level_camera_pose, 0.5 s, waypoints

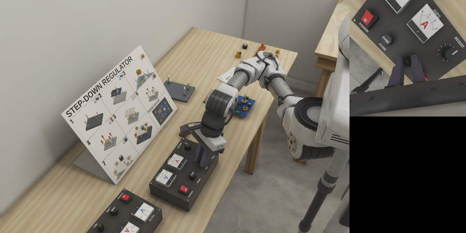R 54 844 667, -22 97 -13, -51 0 86, 15. Base. Camera 930, -3 70 72, 100 4 0
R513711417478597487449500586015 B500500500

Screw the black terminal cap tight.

R513711417479597488452501588030
